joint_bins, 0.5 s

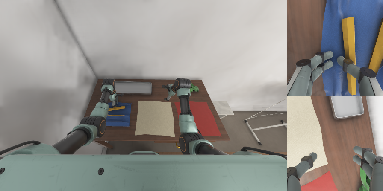R joints 17 -2 93 8 -87 12, 591 -173 927, 37 15 -91, 92 -21 34, 79, tips 0 -49 146, 12 47 147, -12 47 147. L joints 31 0 57 -1 -96 0, 546 258 824, -14 1 -99, -99 0 14, 8, tips 0 13 145, 12 -13 147, -12 -12 147. Torso joints 807. Base. Head 0 55. Camera 127 24 1560, 57 -1 -82, 0 -100 2

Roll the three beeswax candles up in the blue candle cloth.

128 128 128 128 128 128 161 128 128 128 128 128 128 128 128 128 126 129 130 131 130 128 18 128 128 128 128 128 128 128 128 128 128 128 128 128 128 128
